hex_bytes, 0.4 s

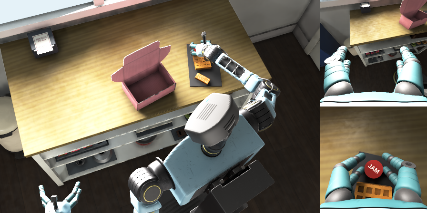R 274 1566 1077, -20 71 68, 96 0 29, 35, tips 19 -25 131, 19 26 131, -19 29 131, -19 -29 131. L -301 1369 288, -12 52 85, 99 4 12, 112, tips 19 66 131, 19 -66 131, -19 -66 131, -19 66 131. Base. Camera 1600, 5 91 42, 100 -5 0

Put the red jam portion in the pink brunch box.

8E57C76DC800800800C858008427F18007947EC8007A47F380085A7F4800800800800800800000800800800800800800800800800800800800800800800
